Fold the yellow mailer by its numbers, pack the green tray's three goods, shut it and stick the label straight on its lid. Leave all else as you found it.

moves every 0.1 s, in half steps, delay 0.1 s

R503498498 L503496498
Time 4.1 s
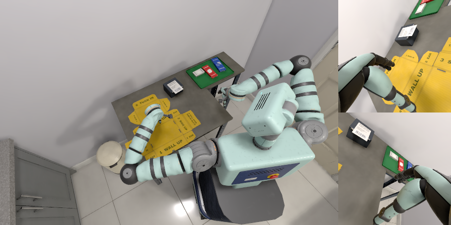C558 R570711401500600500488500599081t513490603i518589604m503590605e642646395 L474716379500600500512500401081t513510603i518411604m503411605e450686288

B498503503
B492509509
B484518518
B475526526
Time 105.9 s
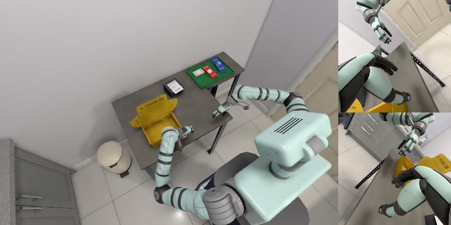C558 R567732383487599495408486464052t512507604i518571606m504571605e664704387 L515732352511599509426514435053t513494604i518428605m503428605e481728273

B510430508
B510429508
B510428508
B511428508
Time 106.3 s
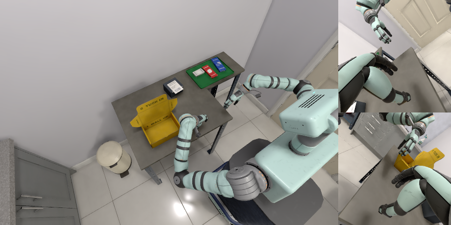C558 R588732402487599494409486461052t512507604i518571606m504571605e686704409 L538732370510599509427514433053t513494604i518428605m503428605e505728290

B511429508
B510431508
B510432508
B509434508
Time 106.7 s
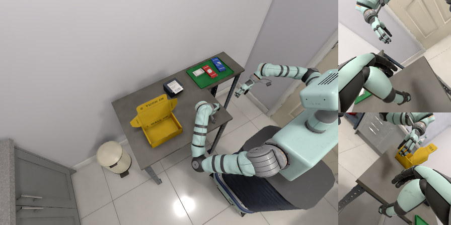C558 R610732423487599494410486459052t512507604i518571606m504571605e707704432 L560732389510599509429514431053t513494604i518428605m503428605e529728308

B509436507
B509439507
B508442506
B507446506
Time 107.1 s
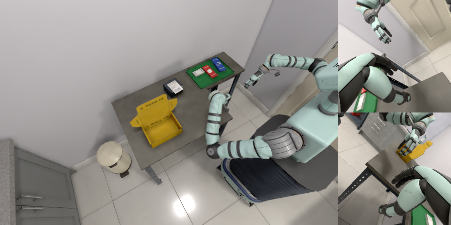C558 R629732441487599494411486457052t512507604i518571606m504571605e725704453 L580732406510599510431514429053t513494604i518428605m503428605e550728325

B507451506
B507456505
L496498495 B506460504
B505465504
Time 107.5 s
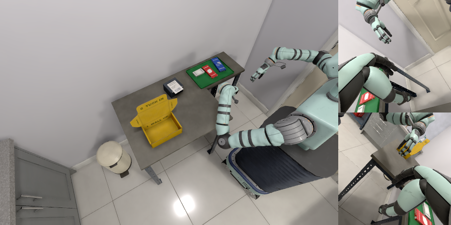C558 R645732458487599493412486456052t512507604i518571606m504571605e740704469 L596732422510599510432514428053t513494604i518428605m503428605e567728338

B504470504
B503476503
B502482502
B502488501
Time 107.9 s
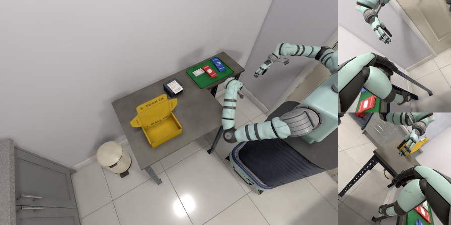C558 R653732466487599493412486455052t512507604i518571606m504571605e748704479 L605732430509599510433514427053t513494604i518428605m503428605e577728346

B501494501
B503497501
B512496501
B524492503
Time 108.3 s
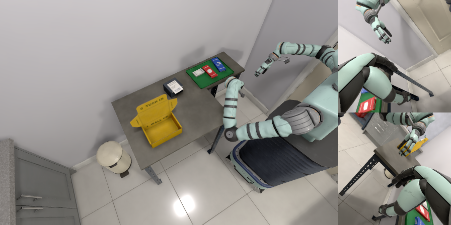C558 R654732468487599493412486454052t512507604i518571606m504571605e750704482 L606732431510599510433514427053t513494604i518428605m503428605e579728349

B535487505
B545484506
B553481506
B556480507
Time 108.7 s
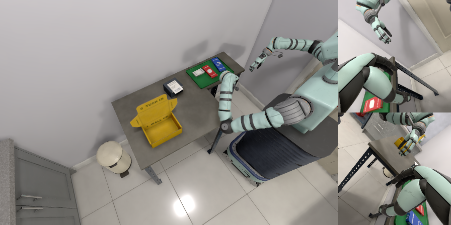C558 R646732485488599493413486453052t512507604i518571606m504571605e743704498 L599732447509599510434514426053t513494604i518428605m503428605e575728362

B558479508
B557480508
B552482507
B545484505
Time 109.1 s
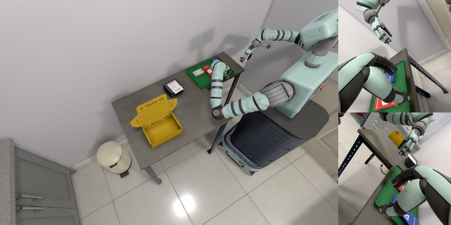C558 R636732507488599493414486451052t512507604i518571606m504571605e732704524 L590732468509599510436514425053t513494604i518428605m503428605e567728385

B536487504
B525491503
B513495502
hold
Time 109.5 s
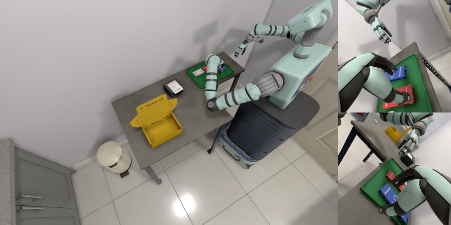C558 R629733523488599492415486450052t512507604i518571606m504571605e725704541 L583732484509599510437514424053t513494604i518428605m503428605e561728399

hold
hold
hold
hold
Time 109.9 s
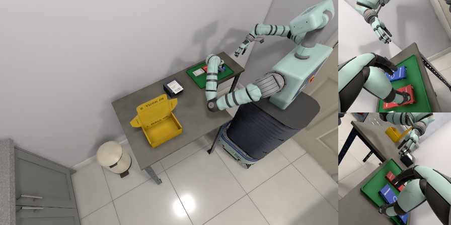C558 R629732522488599493415486450052t512507604i518571606m504571605e725704542 L583732483509599511437514424053t513494604i518428605m503428605e561728400

hold
hold
hold
E503500
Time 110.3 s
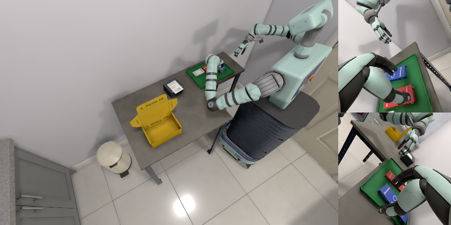C558 R629732523488599493415486450052t512507604i518571606m504571605e725704542 L583732484509599510437514424053t513494604i518428605m503428605e561728401

E522503
E552507
E583512
E601515
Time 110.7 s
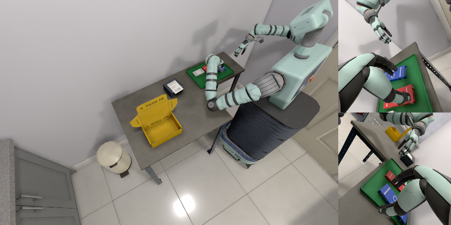C558 R629732523488599493415486450052t512507604i518571606m504571605e725704542 L583732484509599510437514424053t513494604i518428605m503428605e561728400

E599515
E575511
hold
hold
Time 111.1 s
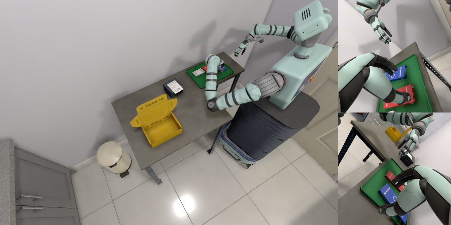C558 R629732523488599493415486450052t512507604i518571606m504571605e725704542 L583732484509599510437514424053t513494604i518428605m503428605e561728400

hold
hold
hold
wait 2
L512512544505514509500t500505500i500495500m500495500
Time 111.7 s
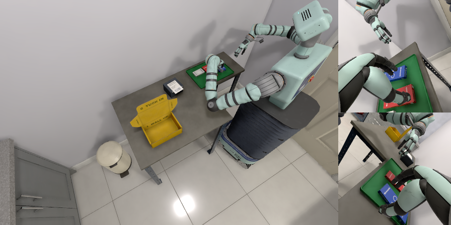C558 R629732523488599493415486450052t512507604i518571606m504571605e725704542 L583732484509599510437514424053t513494604i518428605m503428605e561728400

L524528591511530515500t500510500i500490500m500490500
L530532610512534519500t500510500i500490500m500490500e539508609
L530530610513534521500e546502607
L529530606513534521500
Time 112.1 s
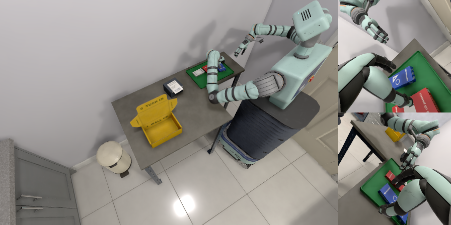C558 R629732523488599493415486450052t512507604i518571606m504571605e724704542 L587738503501599516421511439071t513503604i518419605m503419605e566729416

L529530604515534520500
L529532606515536520500
L529530598515532520500e540458586
L519516559511520513500e518466551
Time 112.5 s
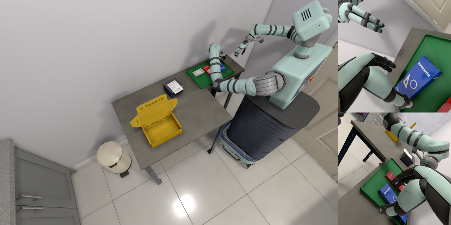C558 R629732523488599493415486450052t512507604i518571606m504571605e725704542 L592745524494597525408504460074t513504604i518417605m503417605e576725438

L505502517
hold
hold
hold
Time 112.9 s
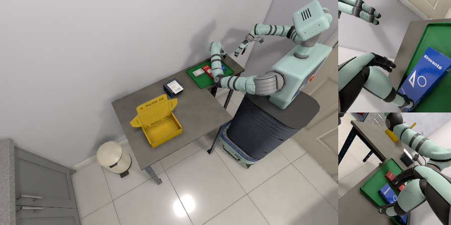C558 R629732523488599493415486450052t512507604i518571606m504571605e725704542 L594747532490595530405500469074t513504604i518417605m503417605e578721444

hold
L500496500
L498496501
hold
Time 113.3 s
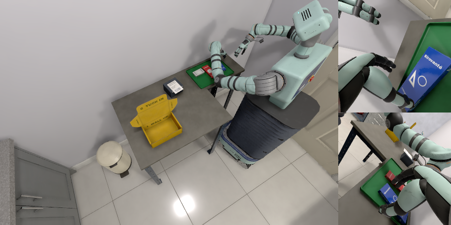C558 R629732523488599493415486450052t512507604i518571606m504571605e725704542 L594747533490595530405500469074t513504604i518417605m503417605e578721444

hold
hold
L503538497e499504496
L505574496e506516492
L503572495
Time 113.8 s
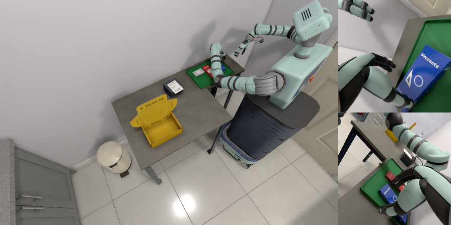C558 R629732523488599493415486450052t512507604i518571606m504571605e725704542 L594751533490595530405500469074t513504604i518417605m503417605e578721444

L503552495
L501528496
L501506497
hold
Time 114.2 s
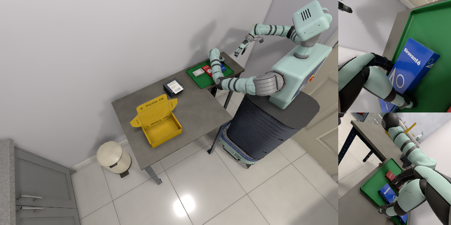C558 R629732523488599493415486450052t512507604i518571606m504571605e725704542 L595764533490595530405500469074t513504604i518417605m503417605e580725442

Lt500497500i500503500m500503500
Lt500495500i500506500m500505500
Lt500495500m500505500
Lt500495500i500506500m500505500
Lt500495500i500506500m500505500
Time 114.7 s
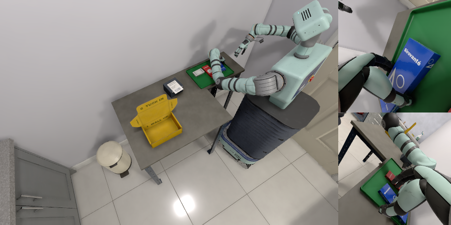C558 R629732523488599493415486450052t512507604i518571606m504571605e725704542 L595764533490595530405500469065t513499605i518422605m503422605e581725443

Lt500495500i500506500m500505500
Lt500495500i500506500m500505500
Lt499500500i500506500m501500500
Lt500496500i500503500m500501500
Lt500491500i500505500m500502500
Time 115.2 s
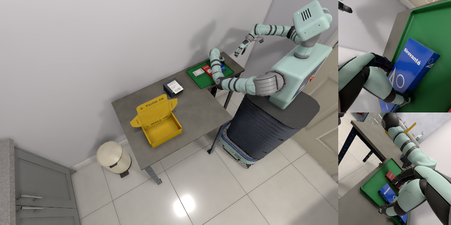C558 R629732523488599493415486450052t512507604i518571606m504571605e725704542 L595764533490595530405500469057t513496604i518426605m503426605e581725443

Lt501487500i500507500m500504500
hold
Lt501488499i500509500m500505499
hold
hold
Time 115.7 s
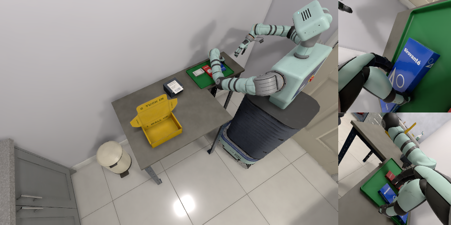C558 R629732523488599493415486450052t512507604i518571606m504571605e725704542 L595764533490595530405500469056t513495604i518427605m503426605e581725443

L499462496
L494426489
L481424460500492500500
L464442425500484500500
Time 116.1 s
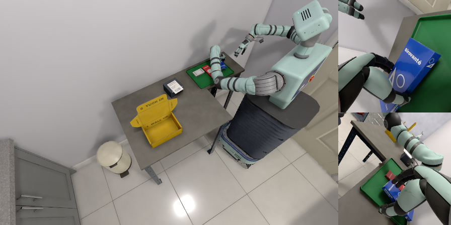C558 R629732523488599493415486450052t512507604i518571606m504571605e725704542 L594754531490595530405500468055t513495604i518428605m503427605e578723442

L452462400500478500500
L446478387499476498500
L443484384499474498500t499488500i500508500m500504500
L444486383499474498500e468512384
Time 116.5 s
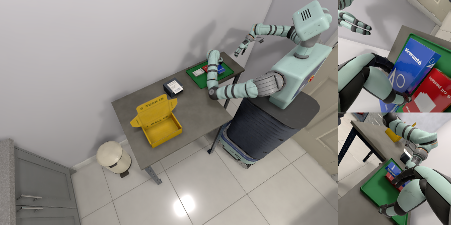C558 R629732523488599493415486450052t512507604i518571606m504571605e725704542 L583747509485595528412500452055t513495604i518428605m503427605e566726423

L448486380497474499500e477506381
L448486380498474501500e482496378
L448484380500474500500e490488375
L450484380499474498500e500482374
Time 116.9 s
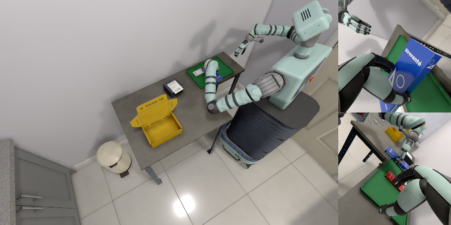C558 R629732523488599493415486450052t512507604i518571606m504571605e725704542 L571744483480595525423500436056t512496604i518428605m503427605e560728395

L451484379497472499500e511474375
L450484381498472501500t501487500e522470378
L450486381498472501500e534468380
L450486381498472501500e544470388
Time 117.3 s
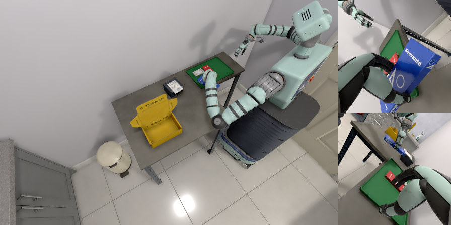C558 R629732523488599493415486450052t512507604i518571606m504571605e725704542 L560741457476595520438501421055t512495604i518428605m503427605e563723367

L446486383498470501500e554474399
L444490383498470501500e562478411
L443492384500470500500e566484425
L441494384500468500500e565490440
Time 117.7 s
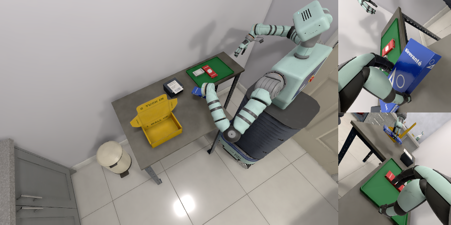C558 R629732523488599493415486450052t512507604i518571606m504571605e724704542 L548739432472595514457501410055t512495604i518428605m503427605e575717345

L437496386498466501500e556492453
L431498387498466501500e546494467
L425498394498464501500e533494477
L420496397498464501500e519494486
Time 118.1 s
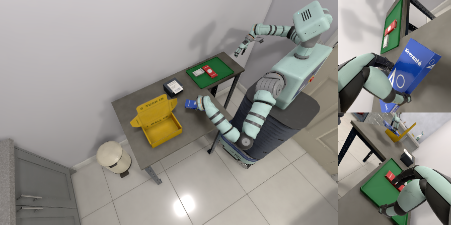C558 R629732523488599493415486450052t512507604i518571606m504571605e724704542 L535739410470595508477501403055t512495604i518428605m503427605e588716334

L413496402498462501500
L407498410498462501500
L398498421499460503500
L390496432499460503500
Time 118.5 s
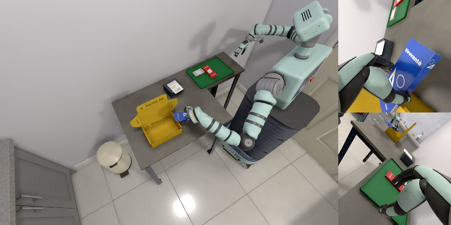C558 R629732523488599493415486450052t512507604i518571606m504571605e724704542 L514739387470595499508501400055t512495604i518428605m503427605e589714332

L385494442499460503500e441490533
L381496456499460503500e433490546
L380502471499462503500
L388512483497466503500
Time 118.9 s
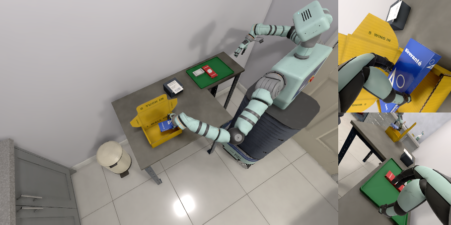C558 R629732523488599493415486450052t512507604i518571606m504571605e724704542 L488740376472596490536501407055t512495604i518428605m503427605e577712339

L427538494497478503500
L469564501
L492578502
L499578504t502487500i499508500m501504500
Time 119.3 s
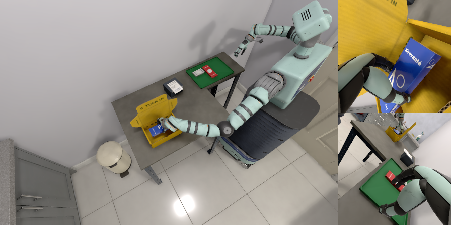C558 R628732523488599493415486450052t512507604i518571606m504571605e724704542 L474749375474595486547500412055t512495604i518428605m503427605e566712351

L501562504
L501540502t501491500i499506500m500503500
L503516501t500497500i500502500m500501500
L504502501t499501500i501500500m499500500
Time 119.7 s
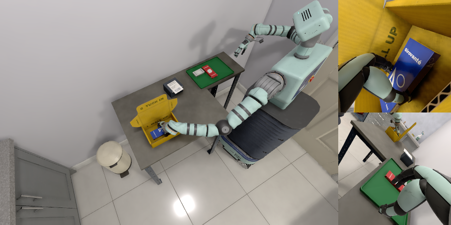C558 R629732523488599493415486450052t512507604i518571606m504571605e724704542 L473764376473595486547500412056t514495605i517427605m504427605e566718356

Lt499501500i501499500m500499500
Lt499502500i500498500m500498500
Lt499502500i500497500m500497500
Lt499504500i500495500m500495500
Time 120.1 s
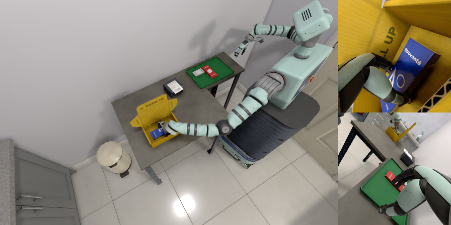C558 R629732523488599493415486450052t512507604i518571606m504571605e725704542 L474764376473595485547500412059t513497605i518426605m503425605e567718356

Lt500503500
hold
hold
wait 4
L504494501
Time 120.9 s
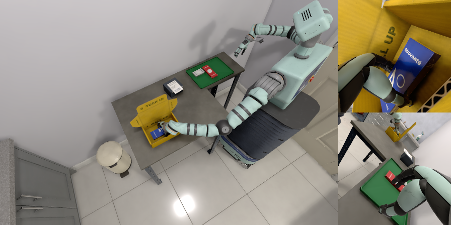C558 R629732523488599493415486450052t512507604i518571606m504571605e724704542 L474764376473595485547500412068t513501605i518421605m503421605e567718356

hold
hold
hold
L503452497
L508408493t500502500i500498500m500498500
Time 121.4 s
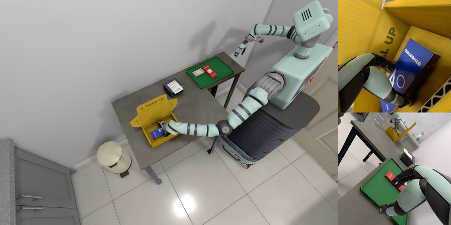C558 R629732523488599493415486450052t512507604i518571606m504571605e724704542 L474763376473595485547500412068t513501605i518421605m503421605e567718355

L519396494500502500500
L534404502500508500500
L570440522500522500500
L604478545502534499500
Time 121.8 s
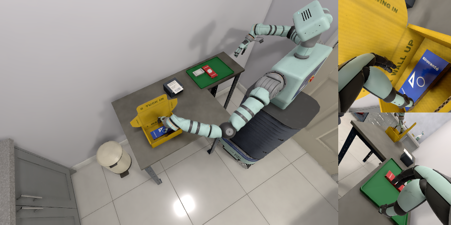C558 R629732523488599493415486450052t512507604i518571606m504571605e725704542 L477743375472595486545500411071t513503605i518419605m503419605e569711347

L615496560501538497500e554524464
L613498572501540497500e543524478
L605498580501540497500
L598498586501538497500
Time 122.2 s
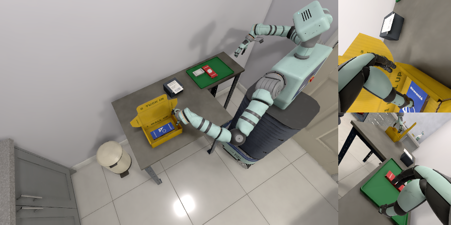C558 R629732523488599493415486450052t512507604i518571606m504571605e724704542 L497741386469595492524500403071t513503605i518419605m503419605e580714338

L593500595502538499500
L586500601502538499500
L579498605501536497500e476508524
L575498606501536497500e467510534
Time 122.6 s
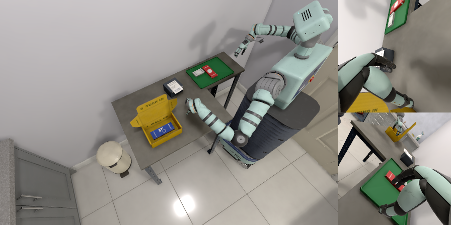C558 R629732523488599493415486450052t512507604i518571606m504571605e724704542 L520741408468595502492499400071t513503605i518419605m503419605e582715338

L572498609502536499500e459510542
L567498613502534499500e450510554
L563500614502532499500e448512567
L561504615502532499500e449518579
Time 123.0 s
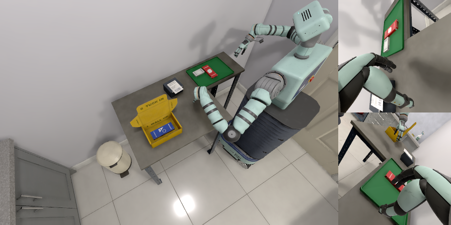C558 R629732523488599493415486450052t512507604i518571606m504571605e724704542 L534741429470595509469499405071t513503605i518419605m503419605e573717347

L562504617502532499500e452522593
L558506618502532499500e457524604
L557506621502532499500e464524614
L556504619502532499500e475524621
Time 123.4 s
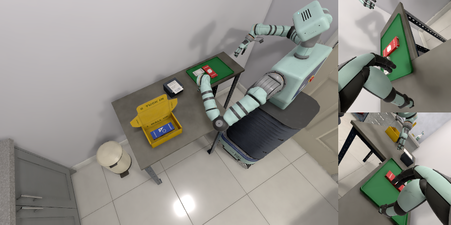C558 R629732523488599493415486450052t512507604i518571606m504571605e724704542 L548743458474595516445499416071t513503605i518419605m503419605e563721366

L557504621502532499500e485522626
L555504621502532499500e495516630
L555504621502530499500e503510631
L555504621502530499500
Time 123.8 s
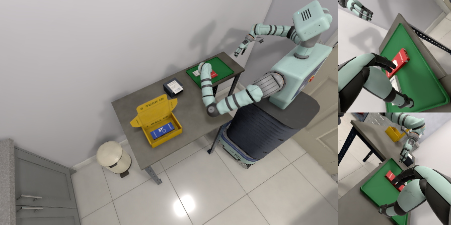C558 R629732523488599493415486450052t512507604i518571606m504571605e724704542 L560745484479595522427499431071t513503605i518419605m503419605e559725392

L555506621503532501500
L552504612503530501500
L534500569503518501500
L515496522
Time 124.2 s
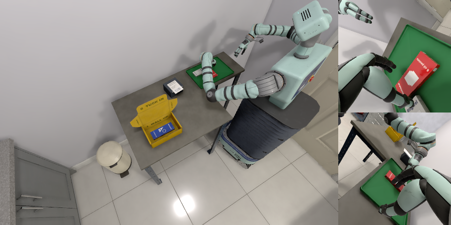C558 R629732523488599493415486450052t512507604i518571606m504571605e725704542 L570747507484595526415500447071t513503605i518419605m503419605e562723420

L504496501
hold
hold
hold
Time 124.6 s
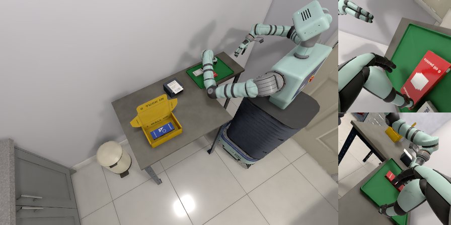C558 R629732523488599493415486450052t512507604i518571606m504571605e725704542 L573747513485595527413500452071t513503605i518419605m503419605e563723423

L500498500
L497498499
hold
hold
